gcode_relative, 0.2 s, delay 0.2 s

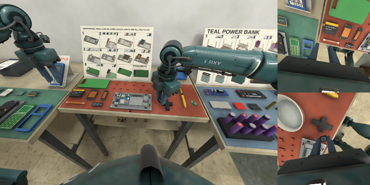R 432 -67 50, 0 1 -100, -83 -55 0, 21. L 437 387 132, -1 0 -100, 0 -100 0, 31. Base. Camera 112 7 385, 73 6 -68, 8 -100 0

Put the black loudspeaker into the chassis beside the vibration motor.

T1 G91 G1 X-0.7 Y17.7 Z0.0 A0.3 B0.0 C15.0 S19.4
